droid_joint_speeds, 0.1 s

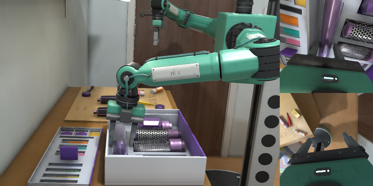R joints 98 57 -77 123 -76 104 -113, 457 -252 242, 1 0 -100, 0 -100 0, 110. L joints 89 89 -100 94 87 -73 -73, 486 642 38, 10 3 -99, -98 -19 -10, 50. Torso joints 563. Base. Camera 339 1508 448, 11 -95 -28, -99 -12 5

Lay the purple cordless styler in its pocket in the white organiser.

[0.00, 0.01, 0.00, 0.01, 0.00, 0.00, 0.00, 0.00, 0.03, 0.04, 0.04, 0.04, 0.00, -0.06, 0.01, 0.48, 0.000, 0.000, 0.000, 0.00]
